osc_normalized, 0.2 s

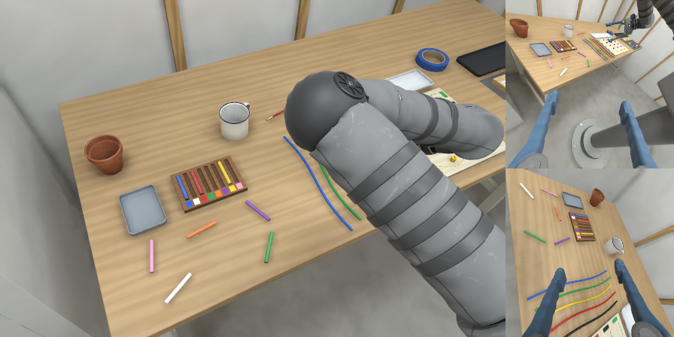R 383 -552 203, 77 7 -64, 56 -55 62, 100. L 419 120 258, -3 -84 -54, -97 -11 22, 124. Camera 301 -14 795, 30 -53 -80, -85 -52 3

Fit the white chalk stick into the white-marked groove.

[0.209, -0.067, -0.098, -0.471, 0.007, 0.202, -0.61, 0.000, 0.000, 0.000, 0.000, 0.000, 0.000, -1.00]
